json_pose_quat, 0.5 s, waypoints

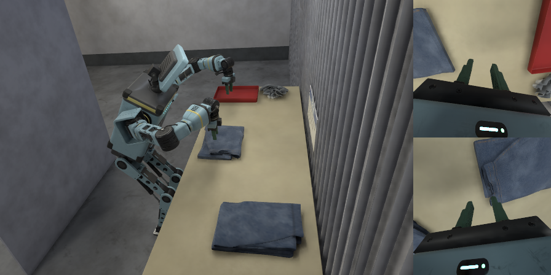R 505 -163 201, 1 13 -99, 0 99 13, 40. L 501 404 210, 0 0 -100, 36 93 0, 40. Base. Camera 856 -1581 1127, -23 81 -54, 97 21 -10
{"right": {"position": [0.505, -0.163, 0.201], "rotation": [0.004, -0.002, 0.998, 0.067], "gripper": 0.040}, "left": {"position": [0.501, 0.404, 0.210], "rotation": [0.002, -0.185, -0.983, -0.001], "gripper": 0.040}, "base": [0.000, 0.000, 0.000]}

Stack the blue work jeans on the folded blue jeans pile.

{"right": {"position": [0.506, -0.164, 0.201], "rotation": [0.002, -0.002, 0.997, 0.074]}, "left": {"position": [0.500, 0.402, 0.210], "rotation": [0.002, -0.184, -0.983, -0.003]}, "base": [0.000, 0.013, 0.000]}
